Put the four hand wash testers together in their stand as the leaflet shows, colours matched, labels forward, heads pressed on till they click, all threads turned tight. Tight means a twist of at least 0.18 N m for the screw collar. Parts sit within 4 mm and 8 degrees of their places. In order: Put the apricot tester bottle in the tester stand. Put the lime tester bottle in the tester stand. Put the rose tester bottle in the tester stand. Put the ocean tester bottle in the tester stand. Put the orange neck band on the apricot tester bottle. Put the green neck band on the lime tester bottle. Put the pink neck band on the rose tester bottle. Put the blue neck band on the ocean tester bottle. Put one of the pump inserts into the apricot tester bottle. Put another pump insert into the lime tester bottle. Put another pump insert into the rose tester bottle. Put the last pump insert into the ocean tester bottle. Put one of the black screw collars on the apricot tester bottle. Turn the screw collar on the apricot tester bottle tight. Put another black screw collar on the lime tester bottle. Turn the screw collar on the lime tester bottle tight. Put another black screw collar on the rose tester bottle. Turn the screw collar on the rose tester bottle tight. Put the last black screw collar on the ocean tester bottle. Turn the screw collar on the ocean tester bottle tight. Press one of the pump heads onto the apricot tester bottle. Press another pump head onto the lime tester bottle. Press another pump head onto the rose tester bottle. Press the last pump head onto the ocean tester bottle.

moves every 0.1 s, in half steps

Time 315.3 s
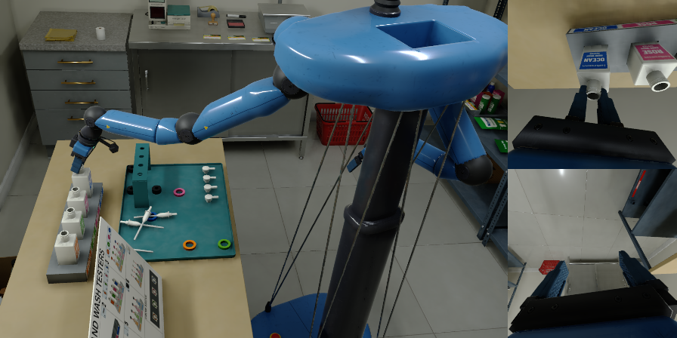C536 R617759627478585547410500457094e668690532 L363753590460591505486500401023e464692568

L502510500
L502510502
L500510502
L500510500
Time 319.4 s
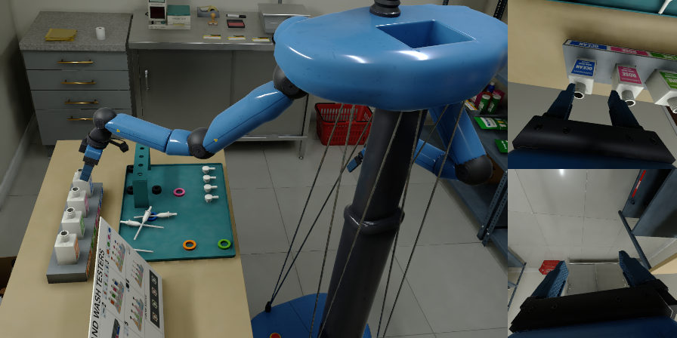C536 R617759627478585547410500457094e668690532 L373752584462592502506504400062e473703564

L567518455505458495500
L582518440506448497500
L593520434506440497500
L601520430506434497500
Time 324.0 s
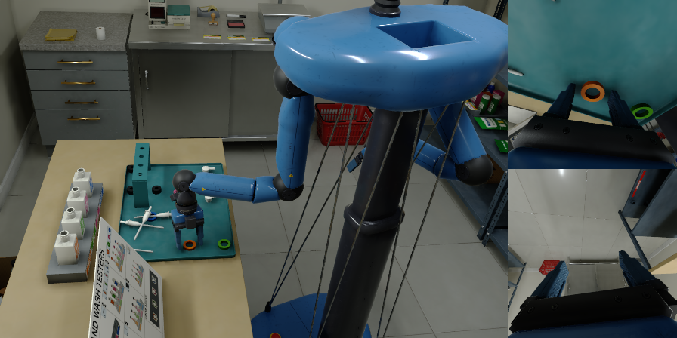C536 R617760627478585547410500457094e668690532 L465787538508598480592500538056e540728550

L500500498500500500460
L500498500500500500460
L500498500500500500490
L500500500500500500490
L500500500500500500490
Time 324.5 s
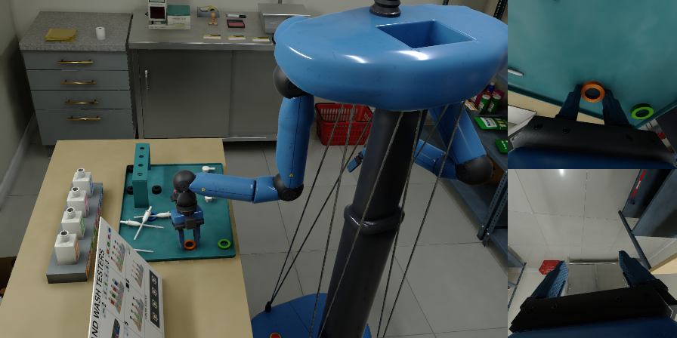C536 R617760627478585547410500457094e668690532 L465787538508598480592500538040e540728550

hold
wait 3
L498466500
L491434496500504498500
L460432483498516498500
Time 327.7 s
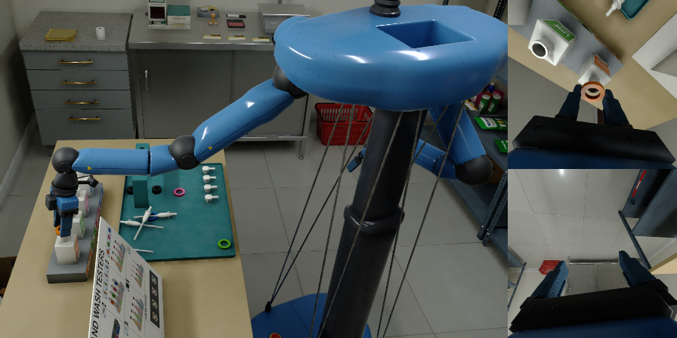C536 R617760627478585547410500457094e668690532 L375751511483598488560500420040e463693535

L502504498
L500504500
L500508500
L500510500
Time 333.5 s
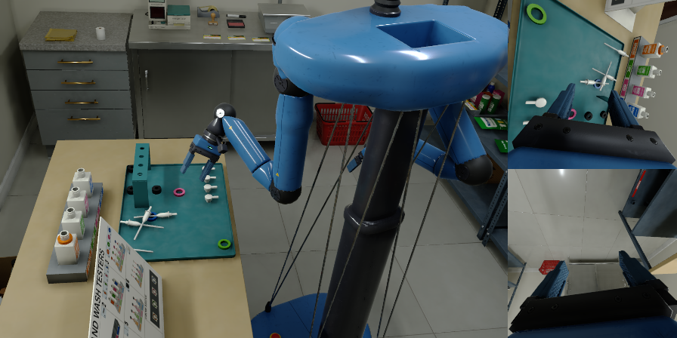C536 R617760627478585547410500457094e668690532 L462745577457583463415450485061e540728544

L591504454464556482500
L580506448462554483500
L571506444460554483500
L562504438460554481500
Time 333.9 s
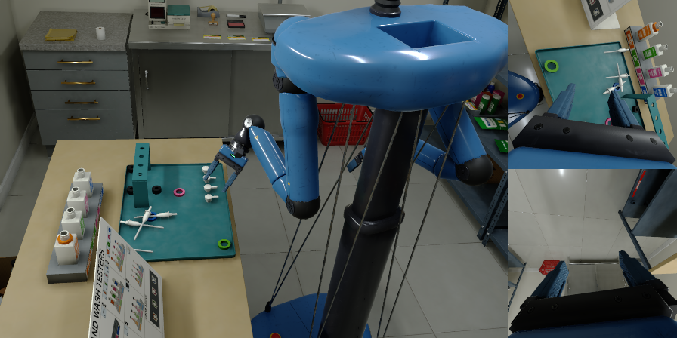C536 R617760627478585547410500457094e668690532 L484746565449576460416466542061e550722521

L551504434458552481500
L542510433458548481500
L533534437463542485500
L524562445471534487500
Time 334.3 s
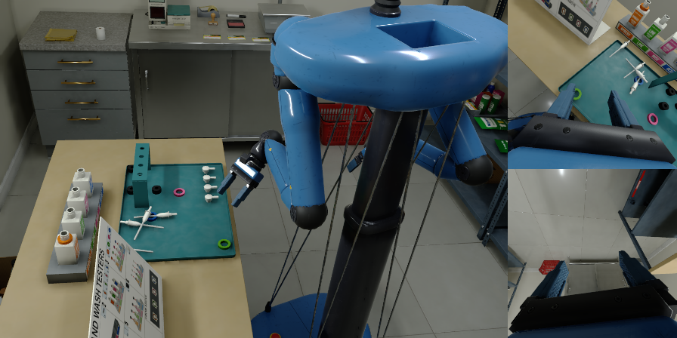C536 R617760627478585547410500457094e668690532 L493749551443570457436494576061e549712499

L516584465486518492500
L509592484499502496500
L502580489504494497500
L496564491504494499500
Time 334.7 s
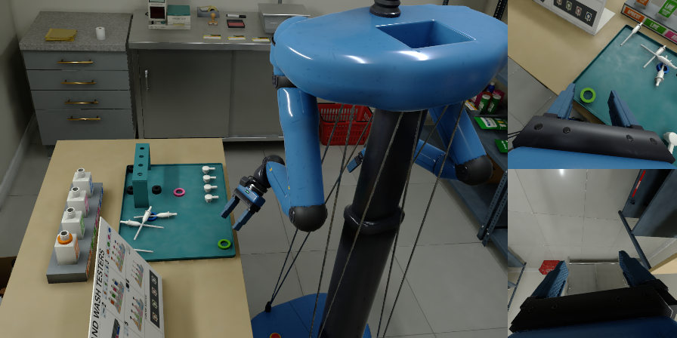C536 R617759627478585547410500457094e668690532 L495768545443570457440501580061e549709495

L495542493504498499500
L497526494
L497514494
hold
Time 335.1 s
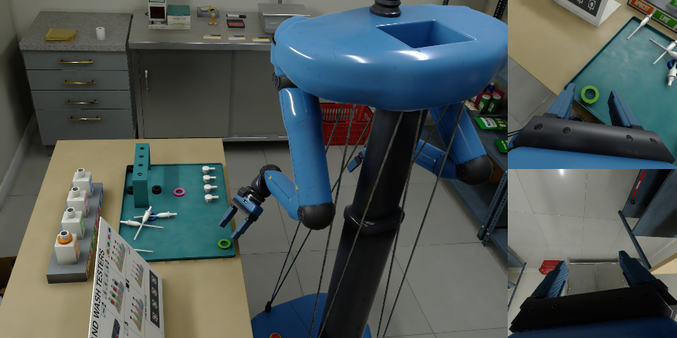C536 R617760627478585547410500457094e668690532 L494775543444571457440500580061e554709497

hold
L500500502
hold
hold
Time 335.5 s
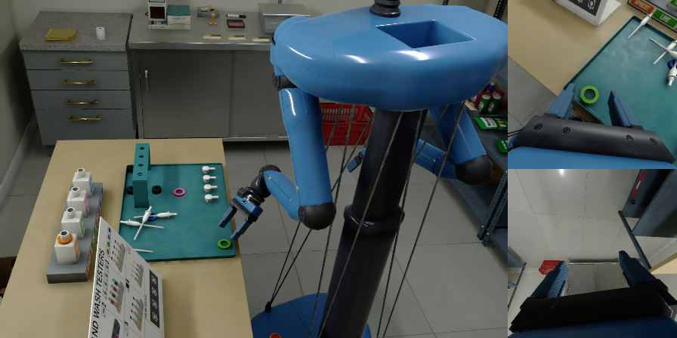C536 R617760627478585547410500457094e668690532 L494775544444571457440500580061e554709497

L495512497
L493524493
L490528492
L490530492
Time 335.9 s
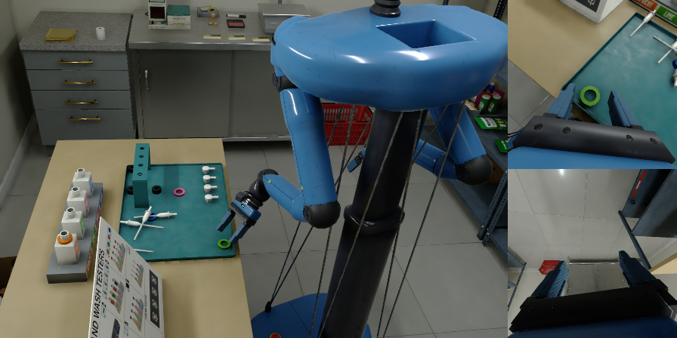C536 R617759627478585547410500457094e668690532 L493780542444571457440500580061e559710500

L492526491
L493520493
L495514497
L498508498
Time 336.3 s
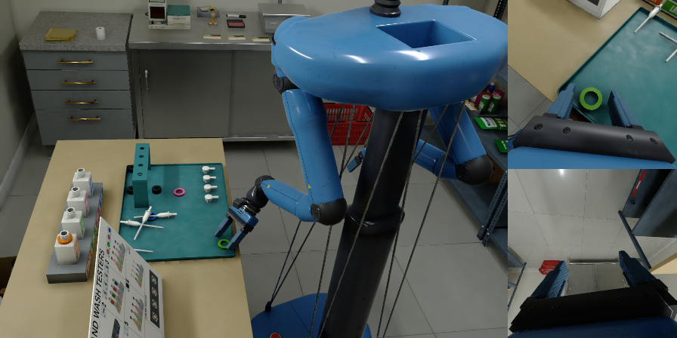C536 R617760627478585547410500457094e668690532 L491784541444571457440500580061e563711504

L498504498
hold
hold
L500500500498498500460
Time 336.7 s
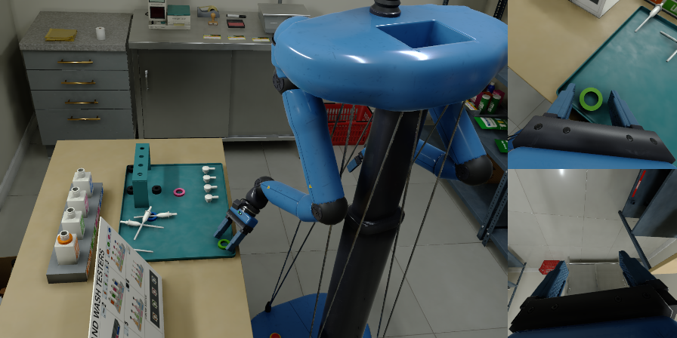C536 R617760627478585547410500457094e668690532 L491785541444571458440500580061e564711505

L500500500498498500460
L498500500500500500460
hold
L500500500500500500460
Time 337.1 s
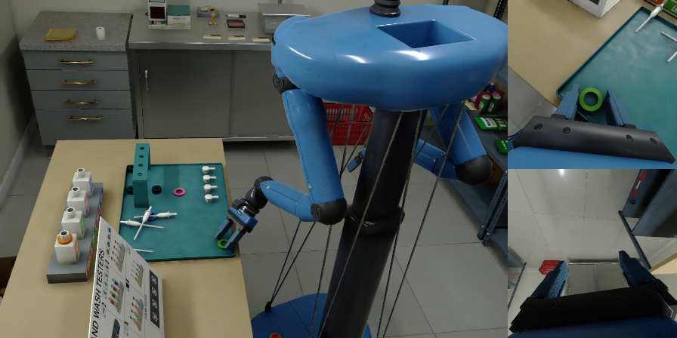C536 R617760627478585547410500457094e668690532 L491785541444571457439500579040e564711505

L500500500500500500460
hold
hold
hold
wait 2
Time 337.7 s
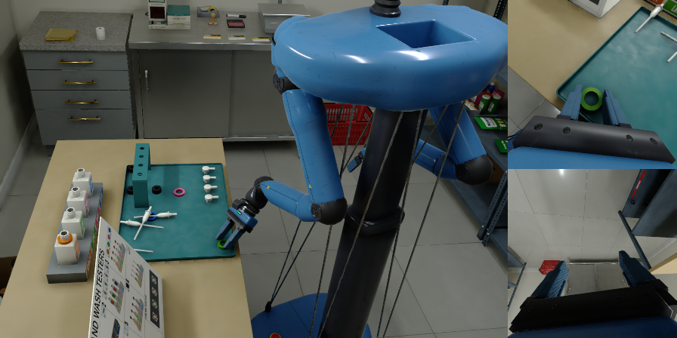C536 R617760627478585547410500457094e668690532 L491785541444571457439500579038e564711505

L500468500
L500434500
L498410502
L495394505
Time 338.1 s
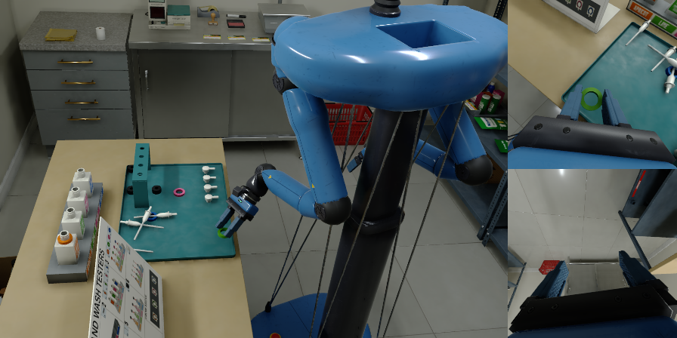C536 R617760627478585547410500457094e668690532 L491769541444571457439500579038e566708502

L490390514498500500500
L483400530498502498500
L467436563497502496500
L454472592497504494500
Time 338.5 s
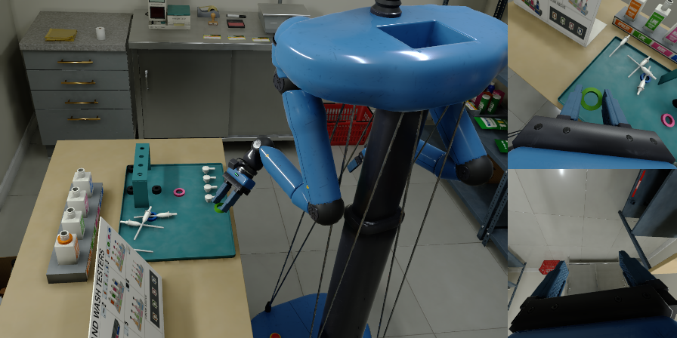C536 R617759627478585547410500457094e668690532 L485752551445571457441502580038e562712507

L447492608499504492500
L445500610499504492500
L443498606499506492500
L438492601501506494500
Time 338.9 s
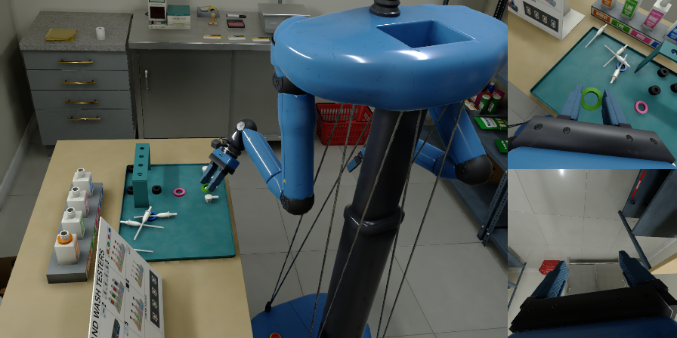C536 R617760627478585547410500457094e668690532 L473751575448574458444507582038e546726531

L427486589503504493500
L415484577501504496500
L402480561502504498500
L392478543502504498500
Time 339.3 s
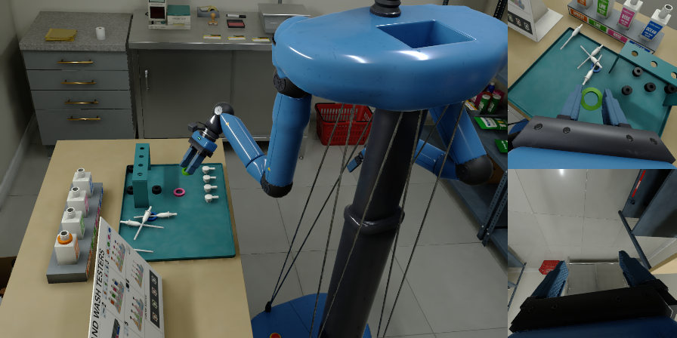C536 R617760627478585547410500457094e668690532 L456748590449576459446509584038e532728554

L386476521
L385472505
L388470486503500504500
L389472470
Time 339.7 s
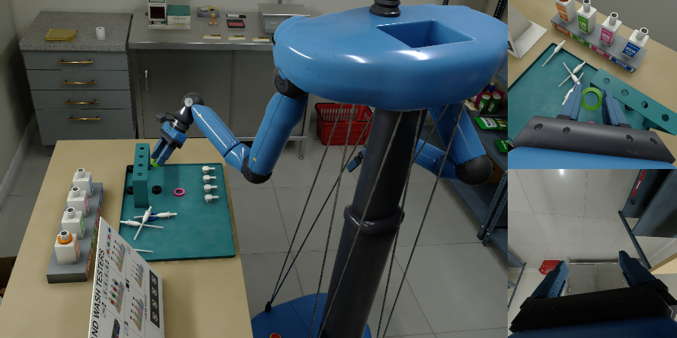C536 R617760627478585547410500457094e668690532 L427741591449577461446508584038e516725566

L392472457501498506500
L397470448501498506500
L401468439501498506500
L406468432501498506500
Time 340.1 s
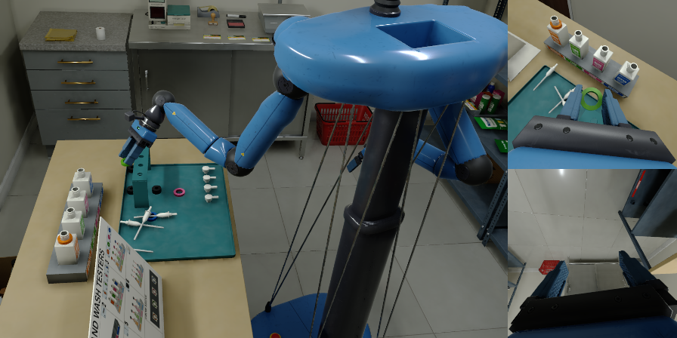C536 R617760627478585547410500457094e668690532 L404734580448575460445505583038e502721568

L411468425501498506500
L417466418501496506500
L425466412501496506500
L428466408501496506500
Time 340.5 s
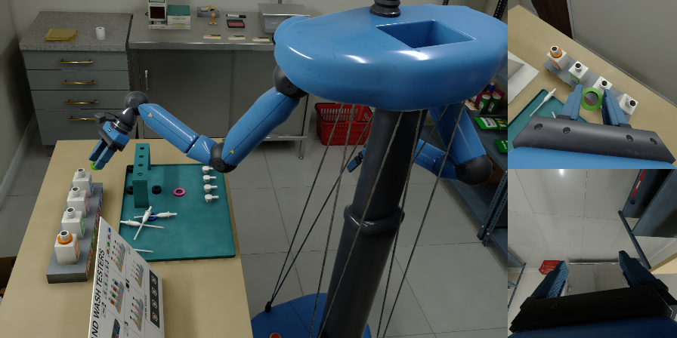C536 R617760627478585547410500457094e668690532 L386727561446574460443503582038e489715565

L433472405499496506500
L439482402499496506500
L447510404499496506500
L458540416499496506500
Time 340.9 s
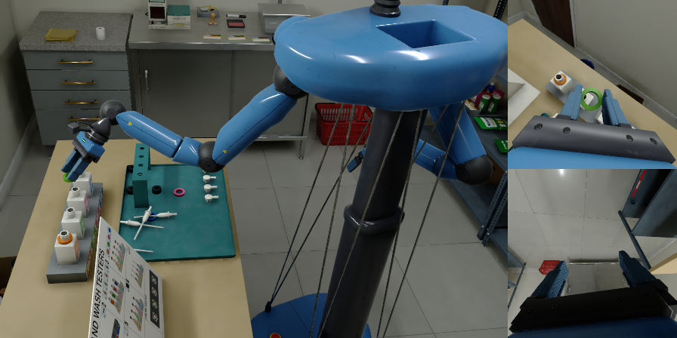C536 R617760627478585547410500457094e668690532 L374725543445572458440501580038e480710558

L478570449
L495586483
L506582499
L509566504
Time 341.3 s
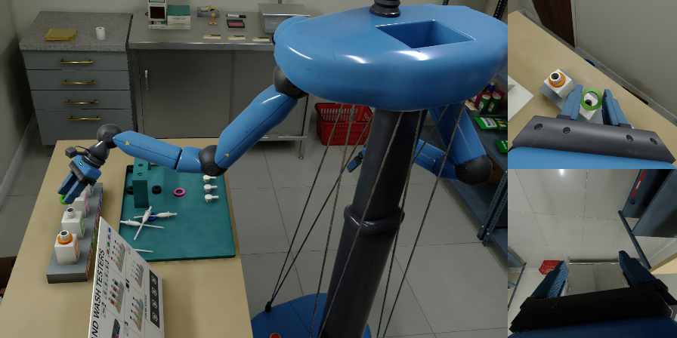C536 R617759627478585547410500457094e668690532 L371741536444571457439501579038e482712555

L505546503
L502530500
L502516500
L502508500
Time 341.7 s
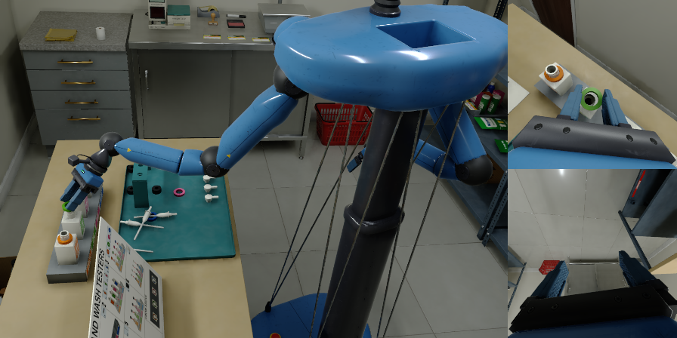C536 R617760627478585547410500457094e668690532 L371748537444571457439500580038e483713555

hold
hold
hold
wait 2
L502502498502500500500
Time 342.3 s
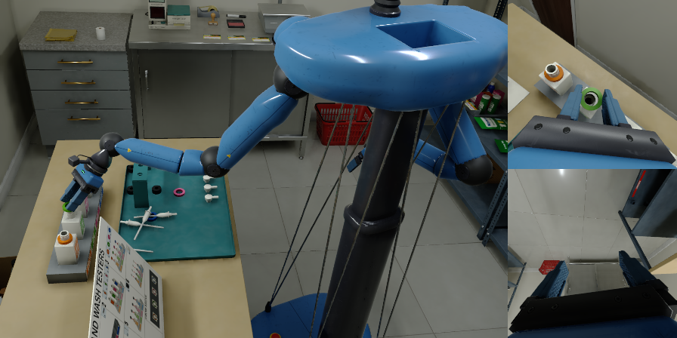C536 R617760627478585547410500457094e668690532 L371749537444571457439500580038e483713555

L502504498
L502506500502500500500
L502508500
L500510500
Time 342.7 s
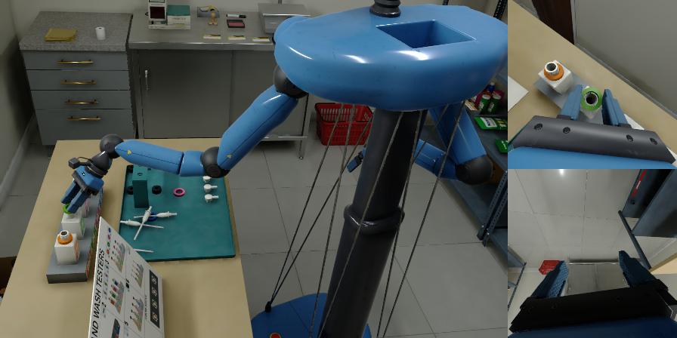C536 R617760627478585547410500457094e668690532 L372750536444572458439500580038e484713554

L500510500
L500508500
L500510500
L500510500
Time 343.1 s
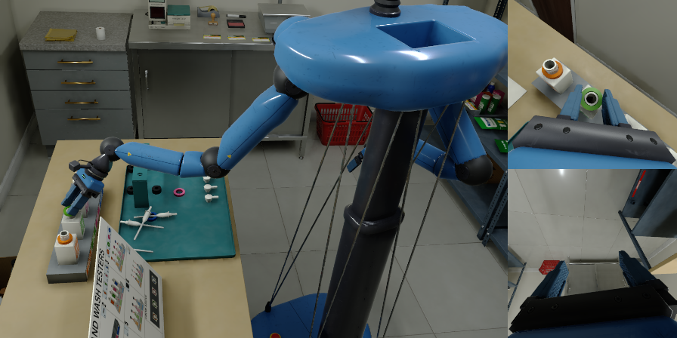C536 R617760627478585547410500457094e668690532 L371753536444572458439500580038e484713554

L500508500
L500510500
L500510500
L500508500
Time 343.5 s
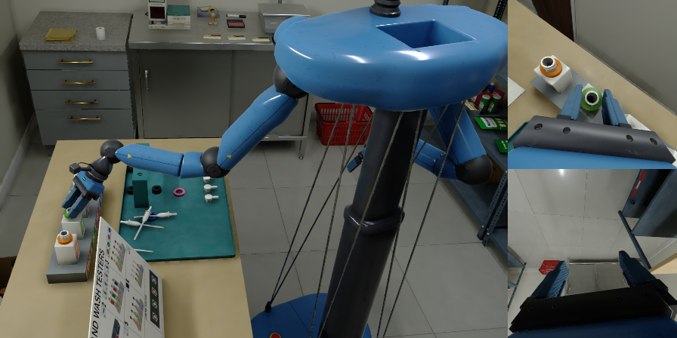C536 R617760627478585547410500457094e668690532 L371755536444572458439499580038e484713554

L500508500
L502510500
L502508500
L500506500
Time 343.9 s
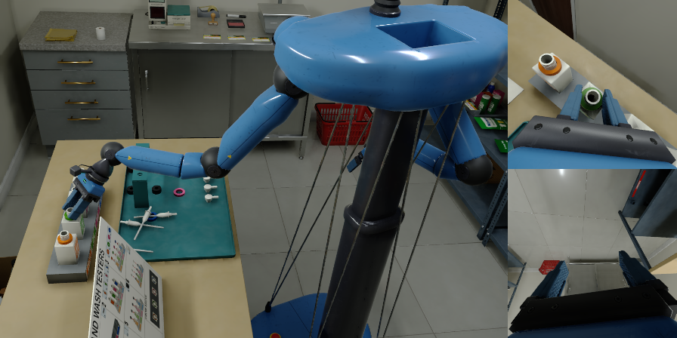C536 R617760627478585547410500457094e668690532 L372757536444572458439500580038e484713554

hold
hold
L500500502500500500516
hold
L500500500
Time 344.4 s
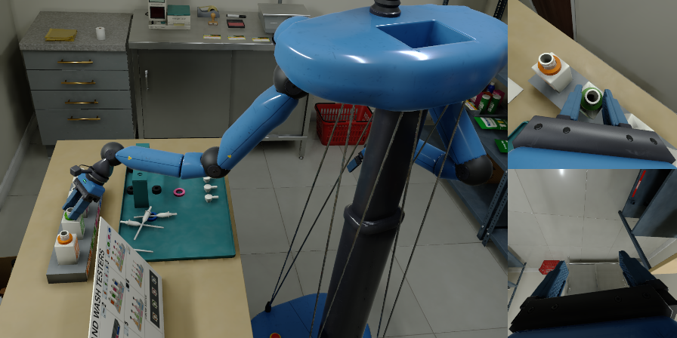C536 R617760627478585547410500457094e668690532 L372757536444572458439500579045e484713554

hold
hold
hold
L505470505504500499508
L517446515508498499500
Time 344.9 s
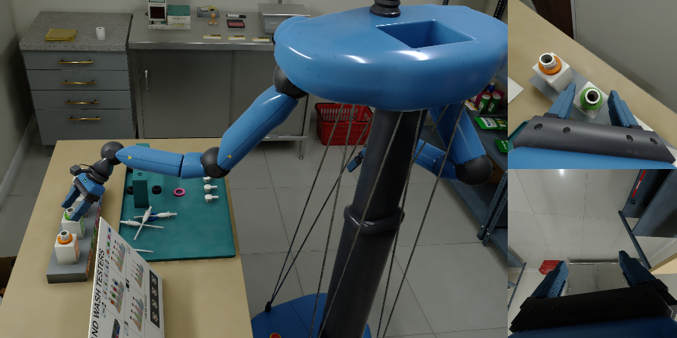C536 R617760627478585547410500457094e668690532 L372757536444572458439499580060e484713554

L545466546523496492500
L576502577538494487500
L591516593546492483500
L596518598549492479500
